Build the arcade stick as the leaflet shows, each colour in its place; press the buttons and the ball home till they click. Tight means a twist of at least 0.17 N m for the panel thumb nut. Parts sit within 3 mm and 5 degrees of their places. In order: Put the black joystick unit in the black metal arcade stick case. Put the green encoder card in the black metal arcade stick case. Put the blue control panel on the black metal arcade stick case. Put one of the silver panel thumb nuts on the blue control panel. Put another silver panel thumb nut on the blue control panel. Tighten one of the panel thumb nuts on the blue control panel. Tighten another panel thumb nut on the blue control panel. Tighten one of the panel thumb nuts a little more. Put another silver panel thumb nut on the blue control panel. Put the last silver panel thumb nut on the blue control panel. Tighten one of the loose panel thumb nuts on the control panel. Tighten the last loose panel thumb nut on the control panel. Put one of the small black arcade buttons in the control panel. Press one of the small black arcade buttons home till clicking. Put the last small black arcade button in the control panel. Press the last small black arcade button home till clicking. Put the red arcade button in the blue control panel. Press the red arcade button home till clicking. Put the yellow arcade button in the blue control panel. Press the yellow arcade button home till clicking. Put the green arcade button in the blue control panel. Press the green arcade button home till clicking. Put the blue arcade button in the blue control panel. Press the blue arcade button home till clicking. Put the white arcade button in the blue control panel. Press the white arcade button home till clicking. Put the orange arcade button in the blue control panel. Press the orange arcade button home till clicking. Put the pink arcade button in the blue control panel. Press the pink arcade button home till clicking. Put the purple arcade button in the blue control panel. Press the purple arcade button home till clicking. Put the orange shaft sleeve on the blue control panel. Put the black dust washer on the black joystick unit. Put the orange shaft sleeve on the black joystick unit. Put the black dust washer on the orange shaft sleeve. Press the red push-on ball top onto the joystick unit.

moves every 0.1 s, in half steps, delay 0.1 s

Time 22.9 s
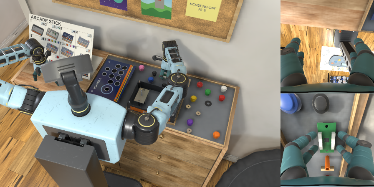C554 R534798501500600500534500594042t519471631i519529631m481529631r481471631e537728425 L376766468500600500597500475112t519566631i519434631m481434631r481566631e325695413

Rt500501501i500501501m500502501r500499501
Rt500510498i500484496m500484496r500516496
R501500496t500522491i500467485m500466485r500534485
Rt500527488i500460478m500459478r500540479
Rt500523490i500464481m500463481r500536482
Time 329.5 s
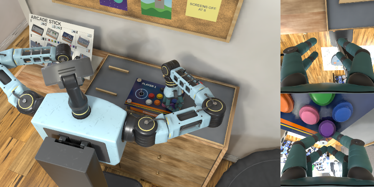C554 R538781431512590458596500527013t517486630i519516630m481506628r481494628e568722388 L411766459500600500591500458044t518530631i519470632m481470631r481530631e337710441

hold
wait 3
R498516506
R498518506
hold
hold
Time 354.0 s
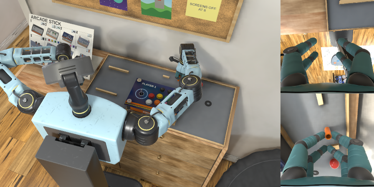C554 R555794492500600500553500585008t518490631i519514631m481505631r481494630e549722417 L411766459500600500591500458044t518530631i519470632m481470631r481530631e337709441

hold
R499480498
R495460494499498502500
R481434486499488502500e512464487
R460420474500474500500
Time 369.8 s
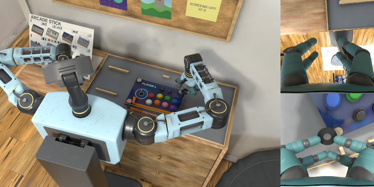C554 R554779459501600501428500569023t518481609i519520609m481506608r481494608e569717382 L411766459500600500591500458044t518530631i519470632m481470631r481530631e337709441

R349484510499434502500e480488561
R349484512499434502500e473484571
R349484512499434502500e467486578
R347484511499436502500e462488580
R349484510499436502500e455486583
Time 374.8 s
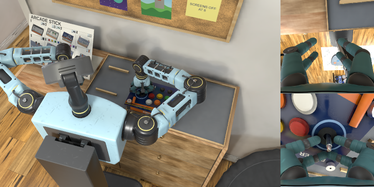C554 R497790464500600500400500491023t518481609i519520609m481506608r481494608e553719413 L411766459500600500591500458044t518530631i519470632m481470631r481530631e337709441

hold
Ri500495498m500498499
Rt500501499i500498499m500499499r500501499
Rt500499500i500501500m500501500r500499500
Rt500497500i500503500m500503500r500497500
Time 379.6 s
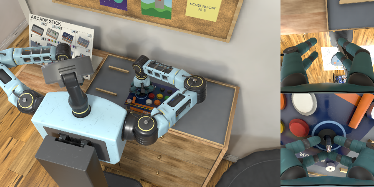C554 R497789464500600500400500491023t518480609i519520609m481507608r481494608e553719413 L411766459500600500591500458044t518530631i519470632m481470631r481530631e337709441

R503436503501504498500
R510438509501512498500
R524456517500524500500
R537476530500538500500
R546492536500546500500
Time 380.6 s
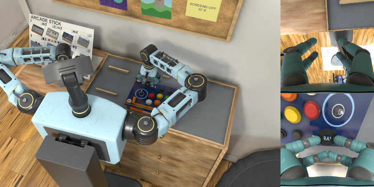C554 R507781474500600500404500529023t518480609i519519609m481507608r481494608e553715413 L411766459500600500591500458044t518530631i519470632m481470631r481530631e337709441

R510552503
R502540499
R501524498
hold
hold
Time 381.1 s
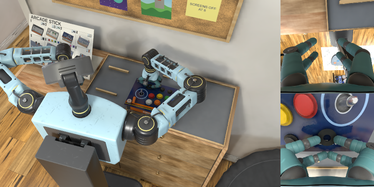C554 R509790475501600501406500534023t518480609i519519609m481507608r481494608e553719413 L411766459500600500591500458044t518530631i519470632m481470631r481530631e337709441

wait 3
Ri500496498
Rt500501500i500499500m500499500r500501500
Rt500499500i500501500m500501500r500499500
Rt500496500i500504500m500503500r500497500
Rt500495500i500506500m500505500r500495500
Rt500493502i500507502m500517501r500483501
Rt500497501i500504501m500516502r500483502
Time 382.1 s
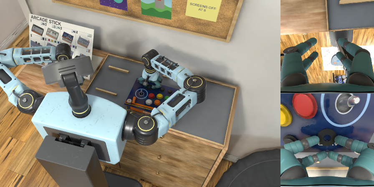C554 R509790475501600501406500534029t518477609i519522610m481509608r481491608e553719413 L411766459500600500591500458044t518530631i519470632m481470631r481530631e337709441

hold
Rm500506501
hold
Ri500501500
Rm500501500
hold
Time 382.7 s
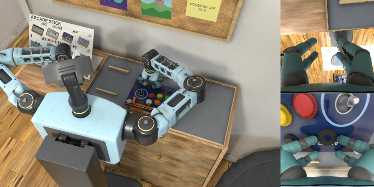C554 R509790475501600501406500534035t518474610i519526610m481526610r481474610e553719413 L411766459500600500591500458044t518530631i519470632m481470631r481530631e337709441

Rt500499500
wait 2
R501488498
R501476498
R501452498
R499436498
R499434498
R501446498i500500501
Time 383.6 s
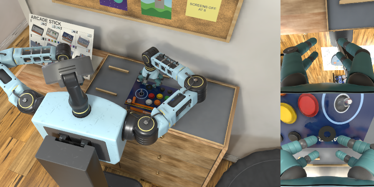C554 R509785475500600501406500534036t518474610i519526610m481526610r481474610e553717413 L411766459500600500591500458044t518530631i519470632m481470631r481530631e337709441

R501464498i500500501
Ri500500499
Ri500500499
hold
hold
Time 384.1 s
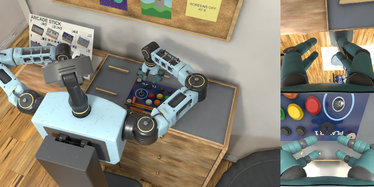C554 R509778475500600501406500534035t518474610i519526610m481526610r481474610e554715412 L411766459500600500591500458044t518530631i519470632m481470631r481530631e337709441

Ri500500501
Rt500495507i500505507m500505507r500495507
Rt500483517i500518517m500518517r500482517
Rt500471520i500531520m500531520r500469520
Rt500468513i500531515m500531515r500469515
Rt500480505i500525506m500525506r500475506
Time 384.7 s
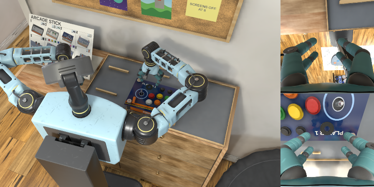C554 R509777475501600501406500534080t518451630i519547629m481548629r481452628e554715412 L411766459500600500591500458044t518530631i519470632m481470631r481530631e337709441

Rt500489500
Rm500506499
hold
R501496496
R499484496
R495470490502500501500t500506500i500494500m500494500r500506500e501480496
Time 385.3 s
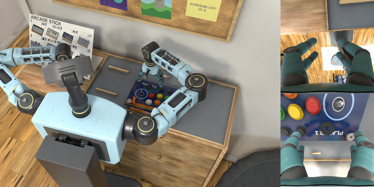C554 R509777475501600501406500533112t518434631i519566631m481566631r481433631e554715412 L411766459500600500591500458044t518530631i519470632m481470631r481530631e337709441

R475458472509498498500t500512500i500488500m500488500r500512500e505474491
R453456449516494494500t500511500m500488500
R431464423523492492500t500511499i500490499m500489499r500510499
R419476407528490491500t500511499i500490499m500489499r500510499
R414492402532490491500t500512500i500489500m500489500r500511500
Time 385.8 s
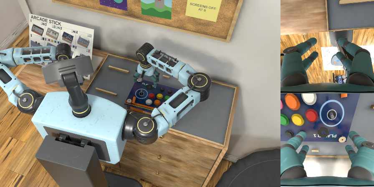C554 R502771468503599510405500531088t518449631i519553631m481552631r481447631e555711410 L411766459500600500591500458044t518530631i519470632m481470631r481530631e337709441

R418506405529490492500t500513500i500488500m500488500r500512500
R438522428523492494500t500513500i500488500m500487500r500512500
R460532453t500512500i500489500m500488500r500512500
R482528476t500512500i500488500m500488500r500512500
R493518490t500511500i500488500m500488500r500512500
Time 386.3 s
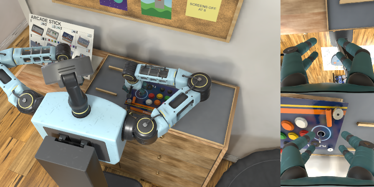C554 R490773454507596526403500526052t518468631i519537631m481535631r481464631e555710409 L411766459500600500591500458044t518530631i519470632m481470631r481530631e337709441

Rt500505500i500488500m500489500r500512500
Rt500504500i500495500m500495500r500505500
Ri500494500m500496500r500506500
Rt500503499i500496499m500496499r500504499
Rt500501500i500496500m500498500r500503500
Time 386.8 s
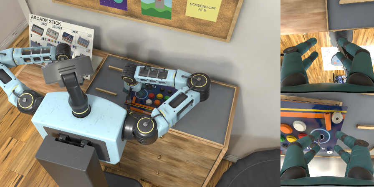C554 R489774453507596526403500526031t518478631i519524631m481524631r481476631e555711410 L411766459500600500591500458044t518530631i519470632m481470631r481530631e337709441

R499504498502494501500t500503500i500495499m500495499r500505499e501494498
R496510499502490501500t500499500i500499500m500499500r500501500
R494528498502486501500t500499500m500501500
R494542498500488500500
R497548497
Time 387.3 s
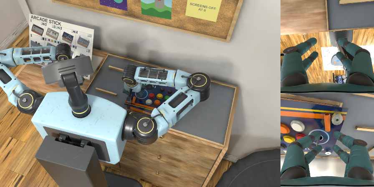C554 R488777454506596527402500521027t518478631i519521631m481521631r481479631e555711410 L411766459500600500591500458044t518530631i519470632m481470631r481530631e337709441

R499542498
R499528496
hold
hold
Rt500504500i500495500m500496500r500504500
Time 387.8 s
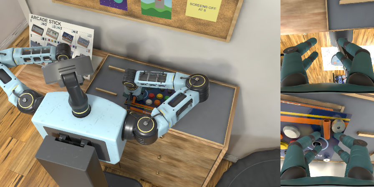C554 R488783454505596527402500519027t518478631i519522631m481522631r481479631e555714411 L411766460500600500591500458044t518530631i519470632m481470631r481530631e337709441

R501500496i500495500
Rt500504500m500496500r500504500
Rt500504500i500494499m500496500r500504500
Rt500504500m500496500r500504500
Rt500504500m500496500r500504500
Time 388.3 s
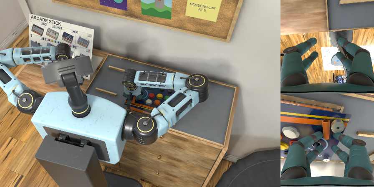C554 R488783454505596527402500519020t518484631i519520631m481517631r481484631e555714411 L411766459500600500591500458044t518530631i519470632m481470631r481530631e337709441

Rt500504500i500494499m500496500r500504500
Rt500504500m500496500r500504500
Rt500504500m500496500r500504500
Rt500499500i500498499m500500501r500501500
Rt500503499i500492498m500495498r500505498
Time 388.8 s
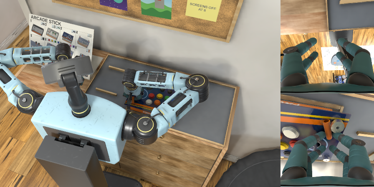C554 R488783454505596527402500519013t518489631i519519632m481512631r481489631e555714411 L411766460500600500591500458044t518530631i519470632m481470631r481530631e337709441

Rt500507497i500486495m500489495r500511495
Rt500510496i500480493m500485493r500515493
hold
Rt500508496i500485494
hold
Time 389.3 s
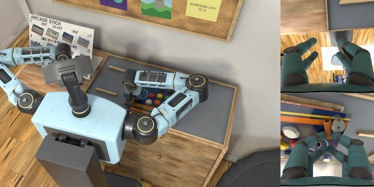C554 R488783454505596527402500519007t518492630i519514630m481506629r481495629e555714411 L411766460500600500591500458044t518530631i519470632m481470631r481530631e337709441

hold
R501482496t500508497 L501484498t500503500i500497500m500497500r500503500
R501464496 L506470500t500495500i500506500m500505500r500495500
R501436496500504500500 L523452513t500495500i500506500r500495500
R501420498499514502500t500505498i500491497m500494498r500505498 L546442528
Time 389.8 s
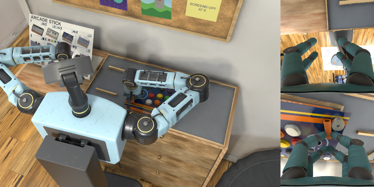C554 R488781454505596527402500519006t518492630i519514630m481506629r481495629e555713410 L411764460500600500591500458042t518529631i519471632m481471631r481529631e337708441

R503422505495536503500t500502500i500495499m500498500r500501500 L569444548t500495500i500506500m500506500r500495500
R505436510490560505500t500504499i500493498m500497499r500503499e481470515 L586452561r500495500
R506454514488578507500t500505498i500491497m500495498r500505498e477478522 L595460566t500496499i500506498m500506498r500495499
R508466515487588509500t500507497i500489496m500493497r500507497e477480520 L593466565t500498500i500501500m500501500r500498500
R506472514487590509500t500508496i500488495m500491496r500509496 L580472553
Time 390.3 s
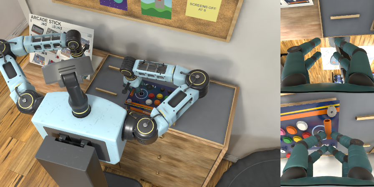C554 R489768455510598520412499548007t518491630i519515631m481507629r481494629e553708411 L425754470499600499591500458027t518522631i519479631m481479631r481522631e349702451

R507474512487592509500t500508496i500486494m500490495r500510495 L560480538
R507474512490592512500t500508496i500485494m500489495r500510495 L537486521
R507474512494592515500t500508497r500511495
R509476513495592515500i500485494
R509476513497592516500e504494495
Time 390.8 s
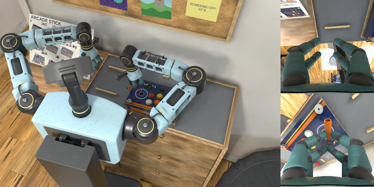C554 R490763458510599506456499590006t518492630i519514631m481506629r481495629e550706414 L434751476500600499591500458028t518522631i519478632m481477631r481522631e360699456

R511478514497590516500e504490493
R509478513497586516500t500509496i500485494m500488494
R507482510498574514500
R504486507499556512500
R498490506499536512500i500490496m500489495
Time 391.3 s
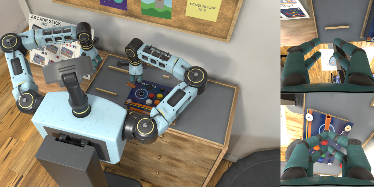C554 R492759460502600500511499599000t518496628i519508629m481506629r481495629e551705413 L434751476500600500591500458028t518522631i519478632m481477631r481522631e360698456

R489494503499518518500t500504499i500492497m500490496r500510496
R482496503500508523500t500495502i500503502m500502501r500498501
Rt500495503i500501502m500503502r500496502
Ri500501502
Rt500498501
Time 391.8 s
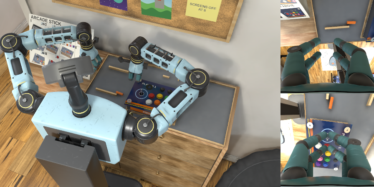C554 R490758462491600500522502597001t518492631i519509630m481508631r481492631e553707412 L434751476500600500591500458028t518522631i519478632m481477631r481522631e360698456

hold
hold
Rt500495502i500504502m500505502r500495502
Rt500479505i500520505m500520505r500479505
Rt500465504i500538504m500537504r500463504
Rt500460501i500542501m500543501r500457501
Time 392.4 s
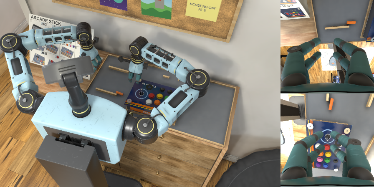C554 R489758462490599500522502597025t518478635i519520635m481520635r481481635e553707411 L434751476500600500591500458028t518522631i519478632m481477631r481522631e360698456

Rt500468497i500539496m500537496r500465497
Rt500477495i500526495m500526495r500474495
Rt500486496
hold
Rt500497499 Lt500502500i500498500m500498500r500502500
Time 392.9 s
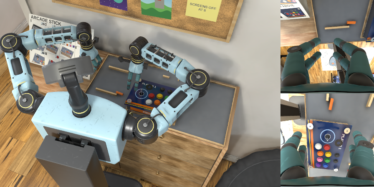C554 R489758462490599500522502597112t518435632i519565632m481564632r481436632e553707411 L434751476500600500591500458028t518522631i519478632m481477631r481522631e360698456

R499488498i500501499m500501499r500498499 L495486496t500503500
R496474499501502498500t500502500i500498499m500498499r500501499 L489472495
R480490505499508496500t500512500i500488499m500488499r500511499 L465488490
R459526513500514494500t500512500r500512500 L438526484
R442568520499520489500t500511500i500489500m500489500r500512500 L413566478
